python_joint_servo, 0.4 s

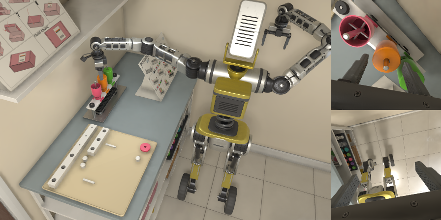R joints 144 40 -112 101 -48 98 -124, 366 -171 415, 0 0 -100, 0 -100 0, 110. L joints 105 70 72 49 -91 -96 0, 7 766 230, 0 0 -100, 87 50 0, 66. Torso joints 423. Base. Camera -1164 14 1250, 69 20 -70, 30 -95 2
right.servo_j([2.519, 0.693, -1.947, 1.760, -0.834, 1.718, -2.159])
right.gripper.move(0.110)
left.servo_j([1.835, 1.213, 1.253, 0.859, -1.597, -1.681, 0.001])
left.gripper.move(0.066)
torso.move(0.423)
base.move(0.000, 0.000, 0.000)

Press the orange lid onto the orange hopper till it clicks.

left.servo_j([1.834, 1.216, 1.256, 0.858, -1.597, -1.679, 0.000])
left.gripper.move(0.024)
